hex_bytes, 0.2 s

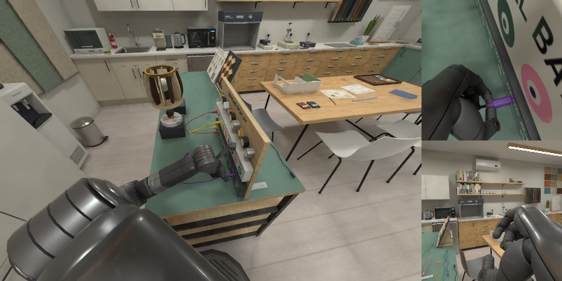R 497 156 50, -43 49 76, 44 -62 65, 15, tips 17 25 107, 17 68 108, 6 43 75, -10 40 66, -22 39 60. L 71 558 337, 50 82 -27, 20 -42 -89, 0, tips 16 -39 105, 19 -52 107, 7 -45 63, -10 -41 57, -22 -41 51. Base. Head 35 44. Camera 609, 0 69 72, 100 0 0

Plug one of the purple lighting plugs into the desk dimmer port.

8177FC806800800800D7380080080080080080080080080080080080080080080082C81080980E8177CCFFD8008008008008008008008008008008008008008008007FE801804800800
